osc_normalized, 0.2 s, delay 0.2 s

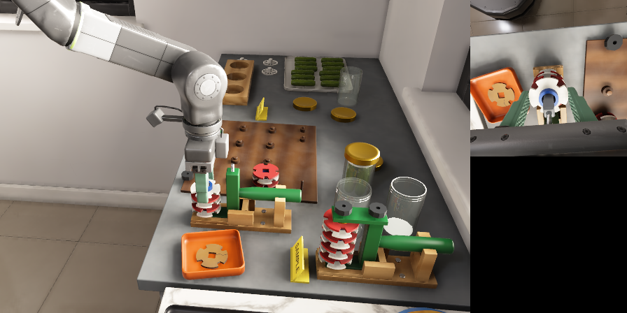R 527 -320 84, 0 1 -100, 86 51 0, 57. Base. Camera 28 -770 596, 67 50 -55, 60 -80 -1

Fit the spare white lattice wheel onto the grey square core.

[0.000, 0.000, 0.000, 0.000, 0.000, 0.000, -0.26, 0.000, 0.000, 0.000]
